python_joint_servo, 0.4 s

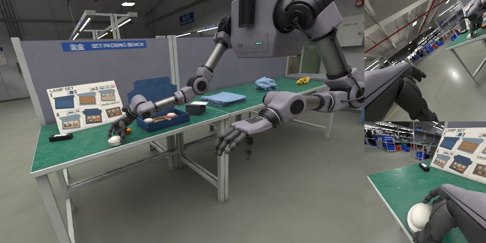R joints 33 -5 47 -28 -41 80, 701 -246 23, 37 32 -87, 59 -81 -4, 44, tips 14 6 124, 24 86 125, 5 43 71, -11 40 63, -27 38 56. L joints -35 12 134 8 -37 0, 360 281 110, 41 -3 -91, -90 14 -41, 96, tips 15 12 123, 26 -105 124, 5 -106 125, -16 -106 122, -40 -102 103. Torso joints 499. Base. Camera 677 728 410, -31 -89 -33, -93 35 -7
right.servo_j([0.572, -0.085, 0.821, -0.494, -0.722, 1.403])
right.gripper.move(0.044)
right.move_thumb(0.014, 0.006, 0.124)
right.move_index(0.024, 0.086, 0.125)
right.move_middle(0.005, 0.043, 0.071)
right.move_ring(-0.011, 0.040, 0.063)
right.move_little(-0.027, 0.038, 0.056)
left.servo_j([-0.609, 0.205, 2.339, 0.137, -0.651, 0.001])
left.gripper.move(0.096)
left.move_thumb(0.015, 0.012, 0.123)
left.move_index(0.026, -0.105, 0.124)
left.move_middle(0.005, -0.106, 0.125)
left.move_ring(-0.016, -0.106, 0.122)
left.move_little(-0.040, -0.102, 0.103)
torso.move(0.499)
base.move(0.000, 0.000, 0.000)

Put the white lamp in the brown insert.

right.servo_j([0.495, -0.099, 1.057, -0.471, -0.858, 1.393])
right.gripper.move(0.030)
right.move_thumb(0.016, 0.021, 0.124)
right.move_index(0.023, 0.070, 0.124)
right.move_middle(0.005, 0.043, 0.066)
right.move_ring(-0.011, 0.041, 0.058)
right.move_little(-0.027, 0.038, 0.053)
left.servo_j([-0.613, 0.206, 2.340, 0.136, -0.650, 0.003])
